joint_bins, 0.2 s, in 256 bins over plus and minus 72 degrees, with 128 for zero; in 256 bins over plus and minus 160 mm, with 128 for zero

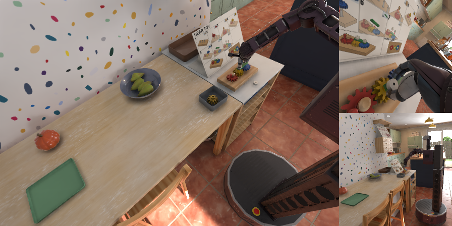R joints 101 20 -135 87 69 -71 131, 567 -163 97, 0 -1 -100, 58 -82 1, 32, tips 12 17 104, 20 61 105, 5 62 105, -8 34 53, -18 33 49. Torso joints 629. Base. Camera 54 601 809, 54 -24 -81, -54 -83 -11

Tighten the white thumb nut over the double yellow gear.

125 145 136 141 101 142 98 101 128 128 128 128 128 128 128 128 128 128 128 129 127 128 129 127 128 128 128
